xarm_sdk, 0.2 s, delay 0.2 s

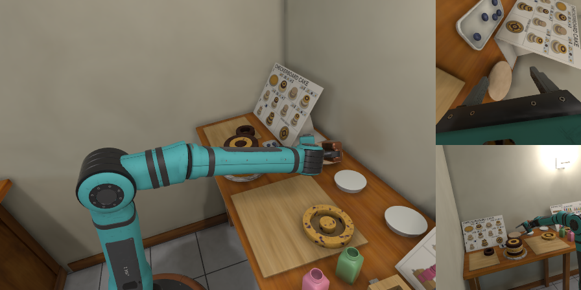R 786 -248 103, 80 37 -47, 39 28 88, 89. Base. Camera 39 -569 702, 56 61 -56, 65 -74 -16
arm.set_servo_cartesian([786.5, -247.7, 102.7, 118.1, 5.0, 117.1])
arm.set_gripper_position(685)
base.move(0.0, 0.0, 0.0)

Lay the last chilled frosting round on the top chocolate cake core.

arm.set_servo_cartesian([808.1, -295.8, 72.5, 108.2, -0.4, 107.7])
base.move(0.1, 0.0, 0.0)
